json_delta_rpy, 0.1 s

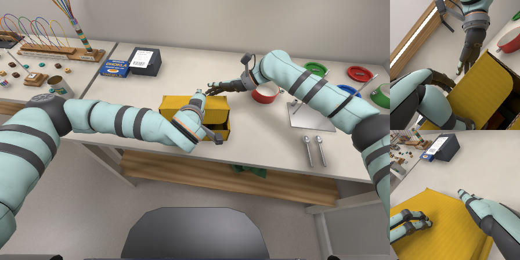R 503 -62 117, -60 70 -40, 75 31 -59, 25, tips 47 87 62, 23 120 82, 4 129 85. L 463 -16 126, 40 -6 -91, -90 15 -41, 59, tips 12 -3 104, 18 -75 105, 4 -75 105. Base. Head 0 52. Camera 124 -1 551, 53 0 -85, 0 -100 0

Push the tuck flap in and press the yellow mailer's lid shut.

{"right": {"grip": 0.28}, "left": {"position": {"x": 0.3, "y": 0.0, "z": -0.6}, "rotation": {"roll": 0.0, "pitch": 0.6, "yaw": 0.0}, "grip": 0.54, "thumb": {"thumb_x": 0.8, "thumb_y": -0.4, "thumb_z": 0.9}}}
